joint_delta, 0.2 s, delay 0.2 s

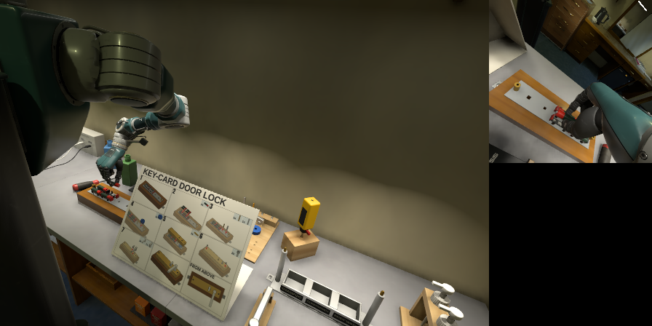R joints 65 11 -97 52 -65 77 69, 490 32 111, -1 0 -100, -82 58 1, 2, tips 15 34 125, 16 58 125, 7 45 62, -10 43 56, -22 42 51. Torso joints 904. Base. Camera -395 -277 637, 88 -21 -42, -18 -98 11

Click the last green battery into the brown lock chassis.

R483479503463499472511498t503512496i501490497m500500500r500499500l501499501 B500500500
